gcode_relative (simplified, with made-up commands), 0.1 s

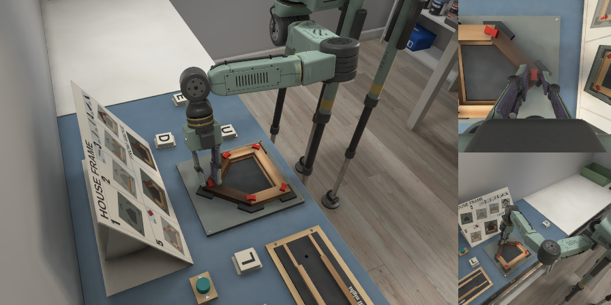R 673 376 57, 1 37 -93, 100 -3 0, 25. Base. Camera 895 918 755, -32 -62 -72, -91 42 4

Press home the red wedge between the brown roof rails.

G91 G1 X-1.0 Y0.1 Z2.0
